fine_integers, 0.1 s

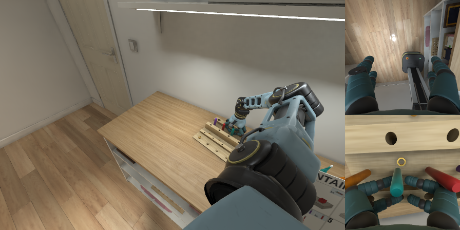R 224 -708 14, 1 0 -100, 100 -9 1, 13, tips 19 -18 109, 19 11 110, -19 16 104, -19 -8 108. L 508 216 340, 0 0 -100, 0 -100 0, 112, tips 19 66 131, 19 -66 131, -19 -66 131, -19 66 131. Base. Head -46 41. Camera 110 -58 634, 52 -54 -66, -72 -70 0
22440,-70804,1356,23116,21182,31,1314,1862,-1790,10906,1857,1143,10986,-1857,1640,10449,-1857,-808,10783,50803,21556,34023,31400,4,-22,11170,1857,6610,13105,1857,-6608,13104,-1857,-6608,13104,-1857,6613,13102,0,0,0,-7986,7207

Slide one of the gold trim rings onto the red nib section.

22423,-70504,289,23079,21362,-2,1183,1863,-1763,10930,1857,983,10863,-1857,1944,10902,-1857,-871,10875,50866,21423,34044,31424,4,-45,11170,1857,6610,13104,1857,-6608,13104,-1857,-6608,13104,-1857,6614,13101,-3,8,3,-7972,7205
